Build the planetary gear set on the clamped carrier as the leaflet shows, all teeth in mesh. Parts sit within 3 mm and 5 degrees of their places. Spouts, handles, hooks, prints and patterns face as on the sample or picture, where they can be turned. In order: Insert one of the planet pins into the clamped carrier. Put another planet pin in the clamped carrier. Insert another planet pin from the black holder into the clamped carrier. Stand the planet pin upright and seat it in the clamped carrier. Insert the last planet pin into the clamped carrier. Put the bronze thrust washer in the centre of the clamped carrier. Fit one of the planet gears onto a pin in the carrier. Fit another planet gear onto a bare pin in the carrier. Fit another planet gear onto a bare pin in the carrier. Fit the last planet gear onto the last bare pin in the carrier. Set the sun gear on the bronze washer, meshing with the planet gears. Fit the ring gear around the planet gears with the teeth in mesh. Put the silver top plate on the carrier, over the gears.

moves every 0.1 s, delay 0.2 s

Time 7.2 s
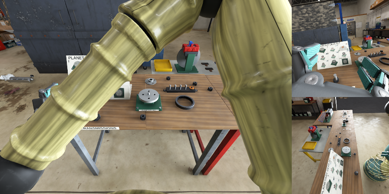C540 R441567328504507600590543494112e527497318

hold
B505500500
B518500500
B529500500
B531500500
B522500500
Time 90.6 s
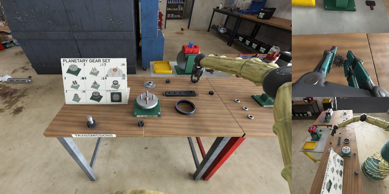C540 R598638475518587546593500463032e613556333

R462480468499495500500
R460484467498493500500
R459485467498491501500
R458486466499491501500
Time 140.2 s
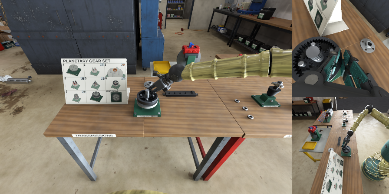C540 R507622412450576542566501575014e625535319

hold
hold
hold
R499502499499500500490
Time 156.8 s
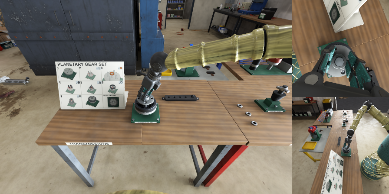C540 R495614388470593522559500581041e612521320

R499510500
R499512500
hold
R499506500
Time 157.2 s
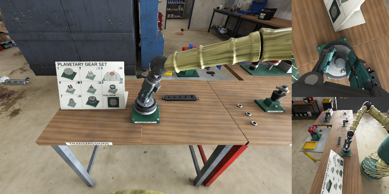C540 R495617389470593522559500581041e611522321

hold
hold
R498509500
R498513501
R498516501
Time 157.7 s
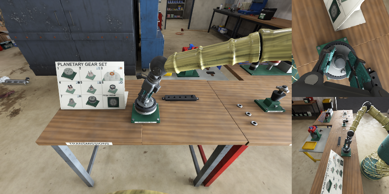C540 R495618389470593522559500581041e611522322

R497518501
R497521501
R497524502
R497525502
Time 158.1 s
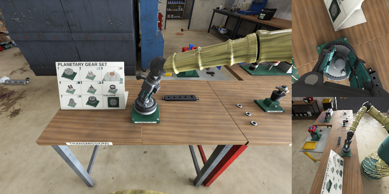C540 R495619389471593521559500581041e610523323

R497526502
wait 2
R498519501
R498513501
R499508500
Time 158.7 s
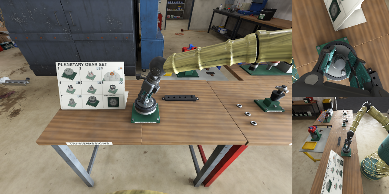C540 R495619390471593521559500581041e610523323

R500503500
R500500499
R500498499
hold
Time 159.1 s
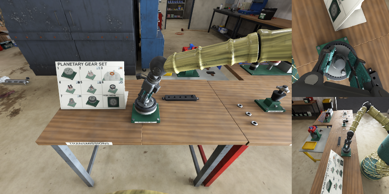C540 R495618389471593521559500581041e611522322

hold
R500499500500500500510
R500500500500500500509
hold
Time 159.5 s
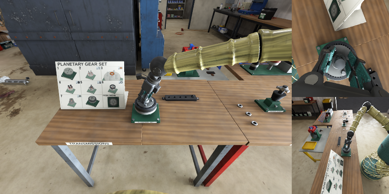C540 R495618388470593522559500581041e611522321

hold
R500500499
R500499499
R499493500
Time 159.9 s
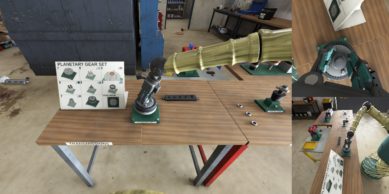C540 R495618388470593522559500581050e611522321

R499485500e501491495
R500472500
R500460498500501500540
R503456491500506500540
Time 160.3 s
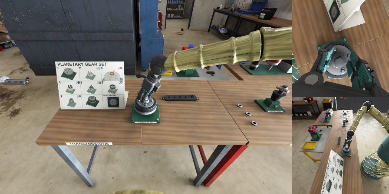C540 R495614388470593522559500581050e612519319

R506458484499511499540
R508464475498514498540
R509473471498515498523
R508483477499510499500
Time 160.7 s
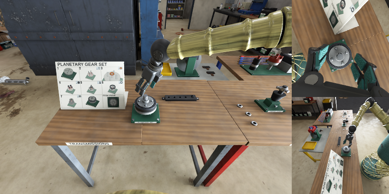C540 R497597385473593524565500576089e613510313

R505490485499505500500
R503496494
hold
hold
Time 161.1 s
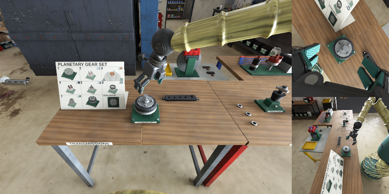C540 R500588374478594526577500564112e614500303

hold
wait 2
R500501500
hold
hold
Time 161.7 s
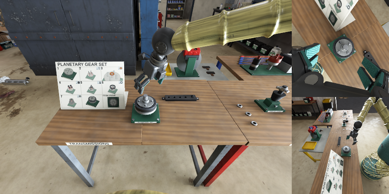C540 R500588374478594526577500564112e614500303

hold
hold
hold
hold
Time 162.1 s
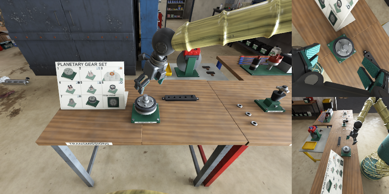C540 R500588374478594526577500564112e614500304

hold
hold
hold
hold
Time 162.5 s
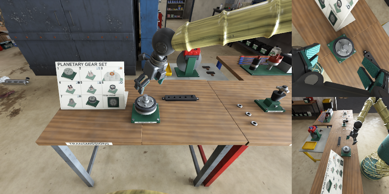C540 R500588374478594526577500564112e614500303

done
